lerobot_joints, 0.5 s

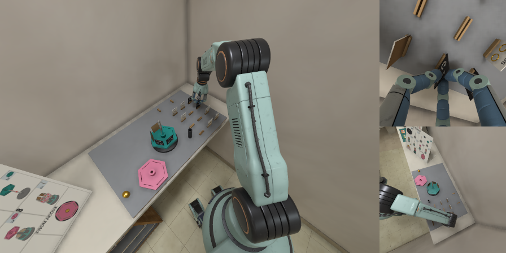R joints 17 38 78 7 52 -42, 567 -168 923, 8 3 -100, 93 35 8, 5, tips 0 -10 147, 9 6 146, -8 5 147. Torso joints 259. Base. Camera 39 176 1498, 52 -27 -81, -46 -89 0
{"j1.pos": 17.4, "j2.pos": 37.5, "j3.pos": 78.3, "j4.pos": 6.9, "j5.pos": 52.1, "j6.pos": -41.7, "grip.pos": 3, "thumb_x.pos": 0.0, "thumb_y.pos": -10.2, "thumb_z.pos": 146.7, "index_x.pos": 9.3, "index_y.pos": 5.8, "index_z.pos": 146.4, "middle_x.pos": -8.1, "middle_y.pos": 5.3, "middle_z.pos": 147.2, "t1.pos": 258.8, "forward.pos": 0.0, "left.pos": 0.0, "turn_left.pos": 0.0}

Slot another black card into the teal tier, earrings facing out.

{"j1.pos": 12.5, "j2.pos": 28.0, "j3.pos": 86.8, "j4.pos": 4.7, "j5.pos": 52.9, "j6.pos": -63.7, "grip.pos": 0, "thumb_x.pos": 0.0, "thumb_y.pos": -2.2, "thumb_z.pos": 143.7, "index_x.pos": 2.2, "index_y.pos": 0.1, "index_z.pos": 142.6, "middle_x.pos": -0.6, "middle_y.pos": 0.0, "middle_z.pos": 142.2, "t1.pos": 258.9, "forward.pos": 0.0, "left.pos": 0.0, "turn_left.pos": 0.0}
